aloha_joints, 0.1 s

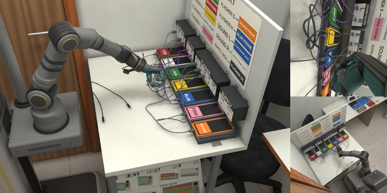R joints 16 22 40 116 80 -47 -120, 542 35 919, 24 -69 -68, 95 32 2, 5, tips 15 26 90, 15 51 91, 6 38 52. Torso joints 485. Base. Camera 256 -980 1760, 16 74 -65, 98 -22 -1
[0.276, 0.386, 0.690, 2.025, 1.395, -0.827, -2.099, 0.07, 0.015, 0.026, 0.090, 0.015, 0.051, 0.091, 0.006, 0.038, 0.052, 0.485, 0.000, 0.000, 0.000]

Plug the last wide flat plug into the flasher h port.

[0.368, 0.364, 0.662, 2.032, 1.197, -0.569, -2.102, 0.00, 0.016, 0.041, 0.083, 0.018, 0.036, 0.082, 0.006, 0.038, 0.052, 0.485, 0.000, 0.000, 0.000]
